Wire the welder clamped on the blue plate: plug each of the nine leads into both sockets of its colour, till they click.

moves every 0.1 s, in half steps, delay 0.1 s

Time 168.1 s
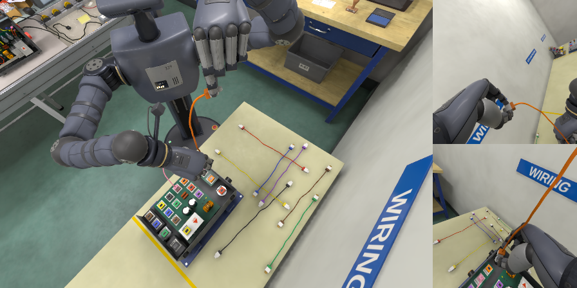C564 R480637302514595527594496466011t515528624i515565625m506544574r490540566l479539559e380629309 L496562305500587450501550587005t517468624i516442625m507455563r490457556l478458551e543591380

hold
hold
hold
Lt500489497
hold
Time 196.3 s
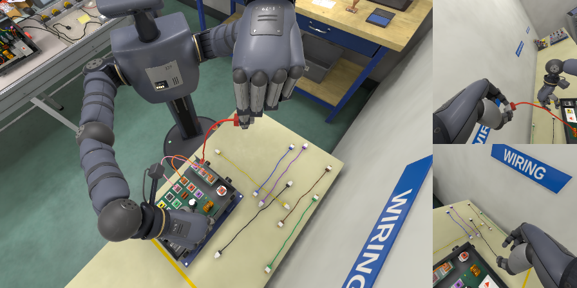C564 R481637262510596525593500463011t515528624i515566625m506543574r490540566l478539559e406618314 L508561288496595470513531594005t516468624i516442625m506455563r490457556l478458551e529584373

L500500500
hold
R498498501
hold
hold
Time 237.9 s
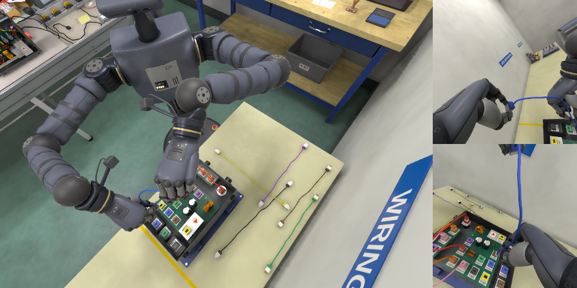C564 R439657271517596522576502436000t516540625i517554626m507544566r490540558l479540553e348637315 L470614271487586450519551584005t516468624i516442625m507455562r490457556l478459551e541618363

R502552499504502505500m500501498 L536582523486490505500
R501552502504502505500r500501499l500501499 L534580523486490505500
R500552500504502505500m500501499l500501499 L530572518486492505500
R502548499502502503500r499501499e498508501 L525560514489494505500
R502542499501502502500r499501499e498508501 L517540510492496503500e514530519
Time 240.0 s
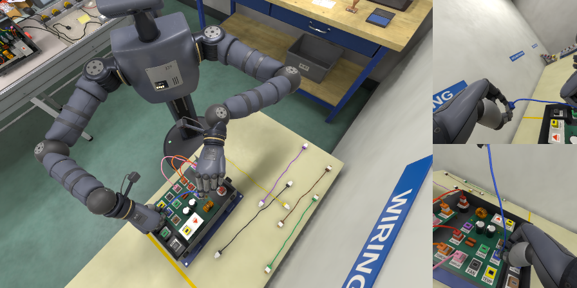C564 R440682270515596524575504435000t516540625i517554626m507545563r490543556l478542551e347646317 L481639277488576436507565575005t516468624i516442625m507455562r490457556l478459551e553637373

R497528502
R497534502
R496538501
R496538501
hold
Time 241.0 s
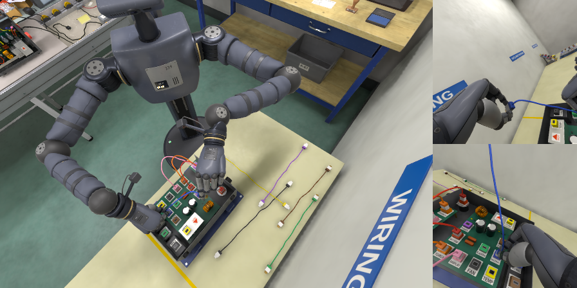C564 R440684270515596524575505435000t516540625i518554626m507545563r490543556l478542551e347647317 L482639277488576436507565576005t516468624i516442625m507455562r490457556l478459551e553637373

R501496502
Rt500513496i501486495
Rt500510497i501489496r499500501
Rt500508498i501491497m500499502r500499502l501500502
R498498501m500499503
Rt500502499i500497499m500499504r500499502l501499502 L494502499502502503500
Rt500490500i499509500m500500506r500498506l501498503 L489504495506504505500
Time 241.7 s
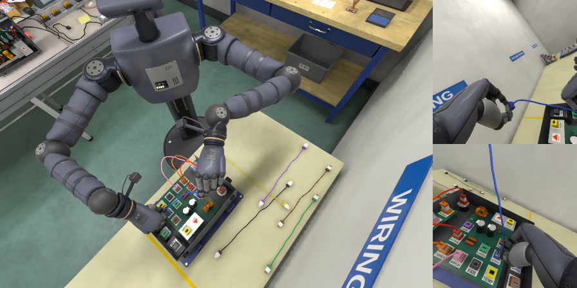C564 R440683270515596524575505435000t515540625i517554626m507544565r490543558l479541552e347647317 L481639277488576436507565576005t516468624i516442625m507455562r490457556l478459551e553637373

R499498498t500482499i499517499m500499508r500499504l500498506 L477508489513508508500
R499494498t500482499i499518498m500500506r500497504 L468512486518512512500
R498488497t500489499i499512499m500499503r500499503 L458514483522516516500
R494478495i500504500m500500502r500499503l500500502 L456516480526518518500
R491464491497500500500t500499500 L455516478526520518500
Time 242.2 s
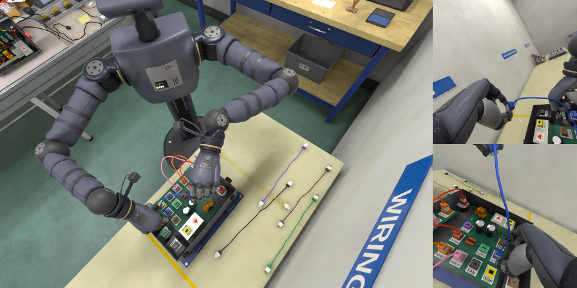C564 R439681270515596524575505435022t515521624i515573625m507543573r490540564l479539559e347646317 L473642274473583451509553584005t516468624i516442625m507455562r490457556l478459551e548635368

R489452488494498499500r500501501 L452518478526520518500
R488440487490494497500r500501501 L452518478526518518500
R487432485485492493500e491476501 L453518480526518518500
R487430482479488491500i499500500e485478506 L453520480527520520500
R485434479475484489500e485484506 L453520480528520519500t500489497
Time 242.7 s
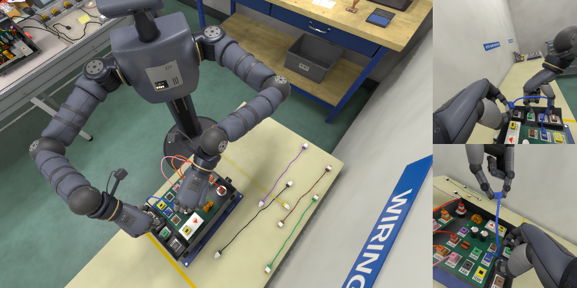C564 R436666266517597516578496438022t515521624i516573625m507543575r490540566l478539560e345640317 L459647269452585479518533593005t516468624i516442625m507455562r490457556l478459551e538635359

R483444473472484488500e485490506 L452520478527518517500
R478454466472484488500 L451522476526518518500
R476460463475484489500 L451522476526518518500
R478468462476486490500 L452520478526518518500
R483474470479490491500 L457518482523516518500
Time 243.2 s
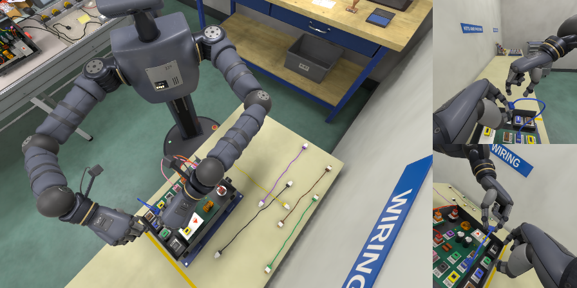C564 R431652256527596495585474455022t515521624i515573625m507543575r490540566l478539560e342639319 L445653264436577510531513594005t514468624i516442625m507455562r490457556l478459551e519641348

R488480479485492493500 L464516484521514515500
R492490489492494496500 L475512489514510509500
R498496497 L484508494508504504500e467490489
L495502496504500502500e488492497
R503498500498500501500 L502498499501500502500e496494498
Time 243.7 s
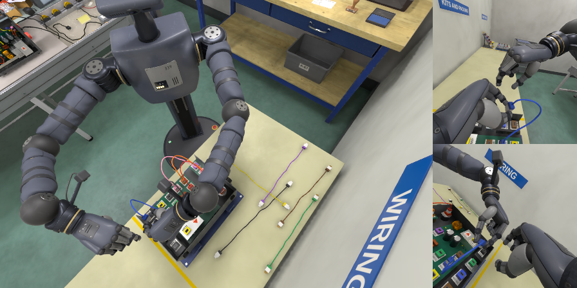C564 R428649252531594487586466462022t515521624i515573625m507543575r490540566l478539560e342640319 L437656262431567527539503592005t514468624i516442625m507455562r490457556l478459551e506640344

hold
hold
hold
R503502510t500504500i500496500
R508502521501502502500t500505500i500495500 L500500500
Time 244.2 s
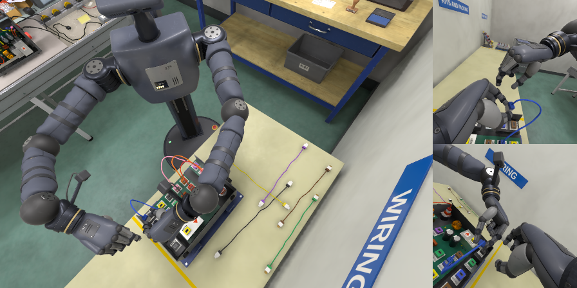C564 R429649252531594486586466462021t515522624i515572625m507543575r490540566l478539560e341640319 L437656261431567527539503592005t514468624i516442625m507455562r490457556l478459551e506640344

R514504537500504503500i500495500 Lt502489497
R518504546498504504500t500504500i500495500
R519506543498502504500t500503500i501495500
R516508533t500504500i501496500
R510506517t500504500i501496500
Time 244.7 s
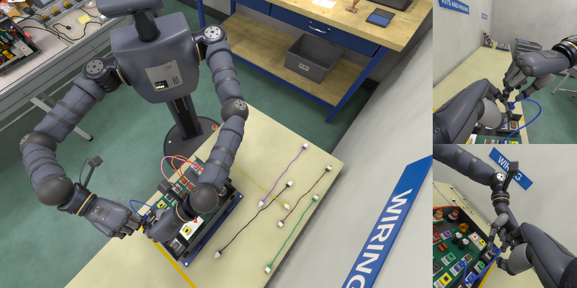C564 R433650262528595484586468461011t515528624i516564625m507543575r490540566l478539560e338640321 L437656262431567527539503592005t515468624i516442625m507455562r490457556l478459551e506640344

R506504508t500504500i500496500
Rt500504500i500496500
Rt500504500i500496500
Rt499504500i500495500
Rt499504500i500495500
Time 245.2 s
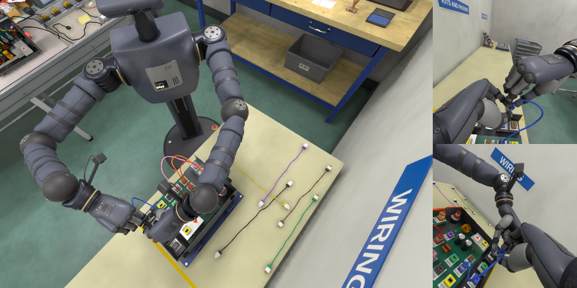C564 R434651263528595485586468461002t515534624i516558626m507543575r490540566l478539560e338640321 L437656261431567527539503592005t515468624i516442625m507455562r490457556l478459551e506640344

Rt500504500i500501500
Rt500501499i500497499
Rt500506498i501492498m500500499r500500499l500500499
Rt501507498i502490497m500500497r500500497l501500497
hold
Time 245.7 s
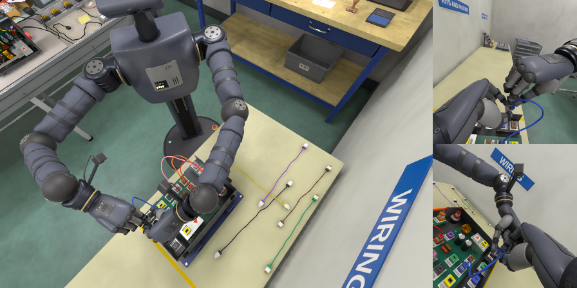C564 R434651263528595485586468461000t515537624i516555625m507543573r490540565l479539558e338640321 L437656261431567527539503592005t515468624i516442625m507455562r490457556l478459551e506640344

Rm500500497r500500497l501500497
Rt501506498i501493498m500500497r500500497
Rt501507497i501492497m500500497l500500498 Lt501494499i500505499
Rt501508497i501491496m500500497r500500497l500501498 Lt501500500i500501500
Rt501510497i502490496m500500497l500501498 Lt500501500i500499500
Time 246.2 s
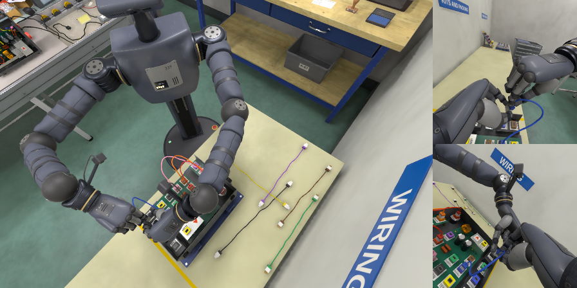C564 R434651263528595485586468461000t515538624i516553625m507543568r491540560l479540555e338640321 L437656261431567527539503592006t515469624i516441626m507455562r490457556l478459551e506640344

Rm500500497r500501497l500501498 Lt500503500i500498500
Rm500500497l500501498 Lt500503500i500496500
Rm500500497 Lt500507500i499490500m500500502r500501502l500501501
Rm500501498r499501498l500501499 Lt500515500i499483500m500503504r500504504l501502505
Rm500501498l500501499 Lt500512500i499485500m500501505r500501505
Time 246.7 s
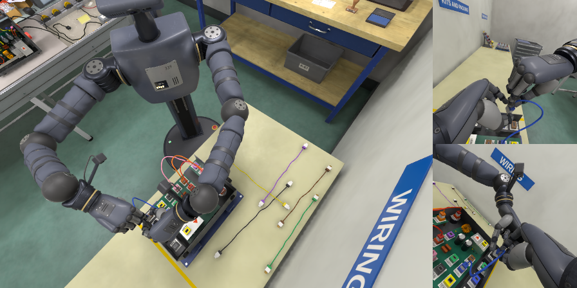C564 R434651263528595485586468461000t516538624i517554625m507544564r490541557l478541552e338640321 L437656261431567527539503592020t514478624i515430626m507456564r490459558l478460552e506640344

Rm500501499r499501499 Lm500502508r500501503
Rr500502499 Lm500500506r500499504l500500502
Lm499500505l500500502
Lm499499503r500499503
Lr500500502l500500502
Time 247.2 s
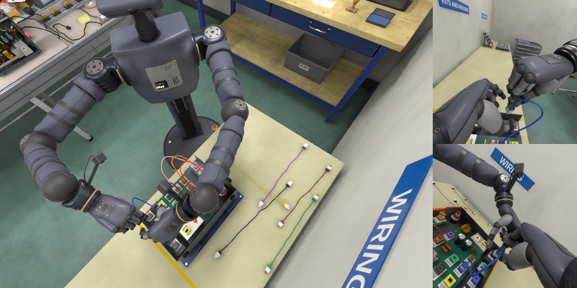C564 R434651263528595485586468461000t516538624i517554625m507545563r490543556l478542551e338640321 L437656261431567527539503592032t514486624i514421626m506457574r490458564l478461557e506640344

hold
Lr500501501l500500502
R498500501 L503498500r500501501l501500501
R497500502 L509492499
R495500504 L516486498
R495500504 L524478502499502498500
R492502503 L533472508498502497500e526480506
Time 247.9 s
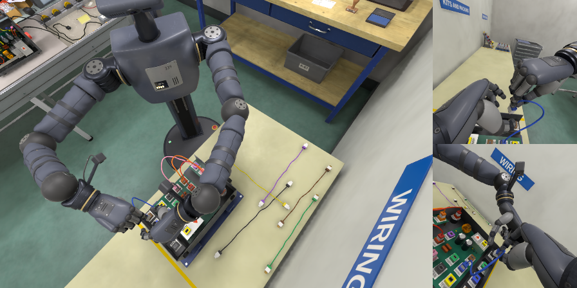C564 R433651264528595485586468461000t516538624i517554625m507545563r490543556l478542551e337641322 L440654261431567527539503592032t514486624i515421626m506457574r490460566l479461559e507638344

R494504502501500502500 L541470515495502494500
R496506501502502503500 L544472520496504491500
R496510498504504505500 L540480525492506486500
R495514494505508506500 L535490524488508479500
R497516490506510508500 L528502525486510473500
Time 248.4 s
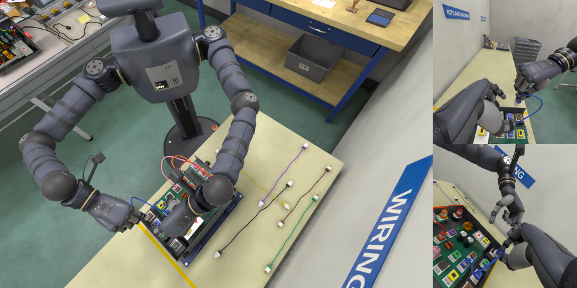C564 R431653264525596486586471458000t516538624i517554625m507545563r490543556l478542551e337640322 L451647266439575525543505590032t514486624i515421626m506457574r490460566l479461559e518634348

R499518488507512510500 L524508522485512472500
R500522490508514511500 L521510522483512470500
R499526491509514513500 L524510522482512468500
R500528493509512513500 L522512524482512468500e529476516
R502530496508512511500 L522512524483512470500e526480516
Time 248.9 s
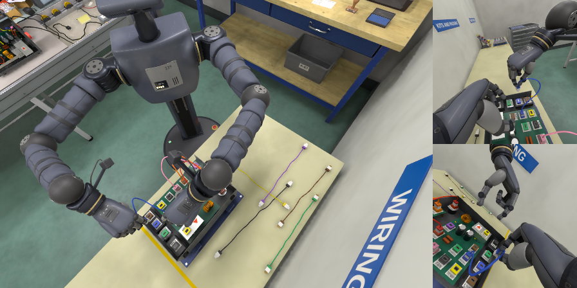C564 R430659261514599491583484446000t516538624i517554625m507545563r490543556l478542551e341639319 L458650272465592517554505584032t514486624i515421626m506457574r490460566l479461559e526629351

R502532499508514511500e511492492 L522512524483512470500e526482516
R502534499508514511500 L521512522482512468500e522484514
R502534499508512511500 L518512522482512471500e522486514
R502538499507510510500 L517512520485510476500
R502534499505508506500 L513508515490508483500
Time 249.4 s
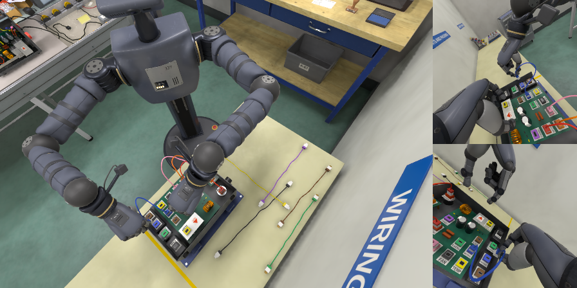C564 R430668261503600499577497436000t516538624i517554625m507545563r490543556l478542551e345639317 L465654277493600503564502577032t514486624i515421626m506457574r490460566l479461559e532625355

R501532502504504505500 L509504509495506489500
R500526500 L502502503498502494500
R500516500
R500508500
hold
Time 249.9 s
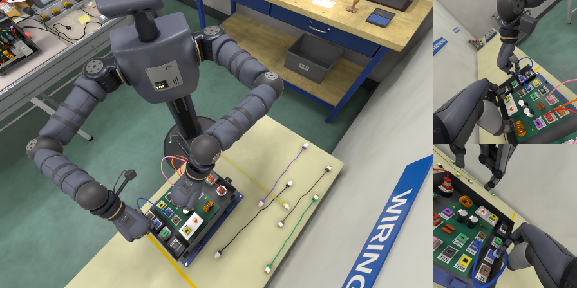C564 R431675260500600501575501434000t516538624i517554625m507545563r490543556l478542551e345641317 L467655279500600500566500575032t514486624i515421626m506457574r490460566l479461559e533624356

hold
hold
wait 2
R501502502496502498500 L509498506500498500500
R500504503492502496500 L518498512499496498500
R498508501491500494500 L534494520500490497500
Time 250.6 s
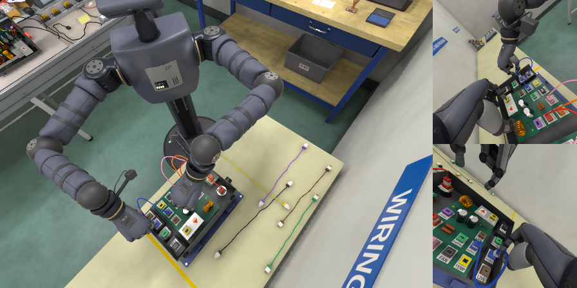C564 R431676260501600499575498433000t516538624i517554625m507545563r490543556l478542551e344642318 L468655279500600500565500576032t514486624i515421626m506457574r490460566l479461559e535624357

R500512500490500493500 L547492528499486496500
R500514500 L566488536500482493500
R500514503 L579488544500476493500e555480552
R500516503 L587486548500474493500e558482560
R498520501500500500500 L589486549500474493500e554488562
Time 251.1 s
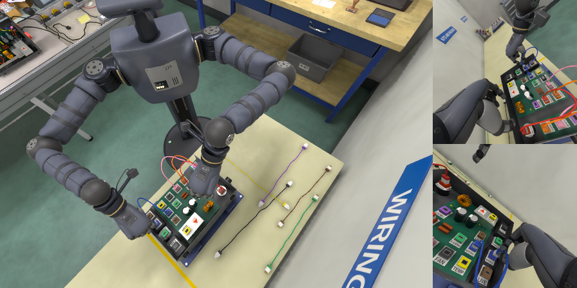C564 R431679260505600493574492434000t516538624i517554625m507545563r490543556l478542551e341644319 L485653288506600499551498586032t514486624i515421626m506457574r490460566l479461559e548621369

R496528501 L588486547501474492500e547486562
R494532499 L587488546501474492500
R494534499 L587488546501474492500
R496532501 L587488546501474492500
L587488546501474492500
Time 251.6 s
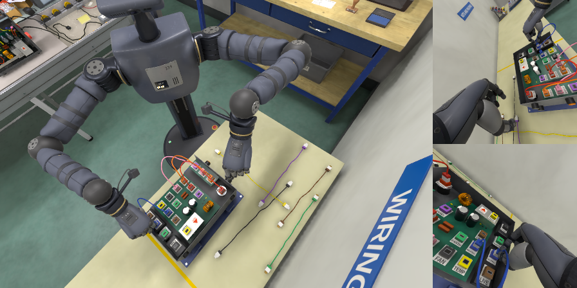C564 R431680260506599491574490434000t516538624i517554625m507545563r490543556l478542551e341645320 L509648302513599501528495596032t514486624i515421626m506457574r490460566l479461559e560619387

R496528501 L588490543501474492500e528494563
R497516500 L584500541501474492500
R499506498 L580510539501474492500
R500498500 L576528537501474492500
R500494500 L571542537500472490500
